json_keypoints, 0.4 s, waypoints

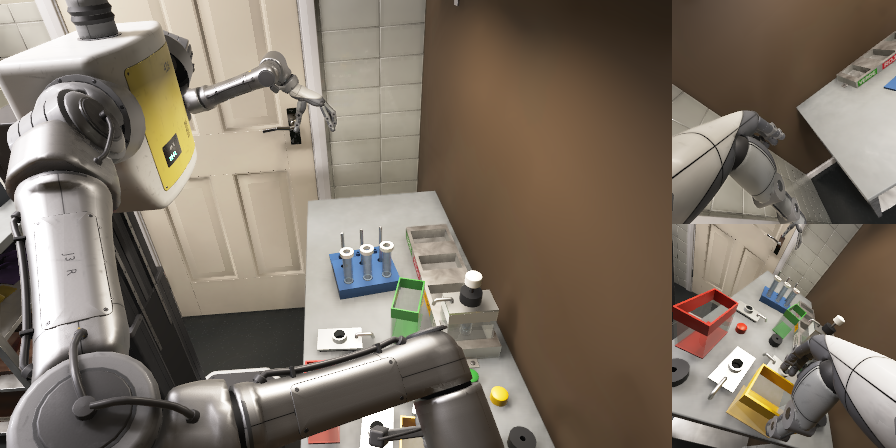R 543 -422 973, 0 0 -100, 18 98 0, 73, tips 11 6 134, 24 95 135, 6 95 135, -11 96 131. L 367 564 1087, 0 0 -100, -100 0 0, 104, tips 9 10 133, 25 -112 135, 7 -113 135, -11 -113 131. Base. Camera 431 -769 1615, -1 82 -57, 100 -3 -7
{"right": {"points": [543.0, -422.5, 1092.9, 534.6, -468.1, 972.9, 551.5, -376.8, 972.9], "thumb": [11.3, 6.1, 134.3], "index": [24.5, 95.2, 135.2], "middle": [6.4, 95.0, 135.3], "ring": [-11.2, 95.9, 131.3]}, "left": {"points": [367.1, 564.6, 1206.8, 305.1, 564.5, 1086.9, 428.8, 564.5, 1086.7], "thumb": [8.8, 9.9, 133.1], "index": [24.9, -112.5, 134.8], "middle": [6.5, -112.6, 135.3], "ring": [-11.3, -113.2, 131.3]}, "base": [0.0, 0.0, 0.000]}

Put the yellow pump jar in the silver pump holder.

{"right": {"points": [543.3, -422.6, 1067.1, 536.8, -462.2, 947.1, 551.1, -383.4, 947.0], "thumb": [12.6, 11.1, 134.3], "index": [24.5, 85.7, 135.2], "middle": [6.4, 86.2, 135.3], "ring": [-11.2, 87.1, 131.3]}, "left": {"points": [368.1, 564.7, 1206.6, 306.0, 564.4, 1086.7, 429.7, 564.4, 1086.4]}, "base": [-0.1, -0.1, 0.000]}
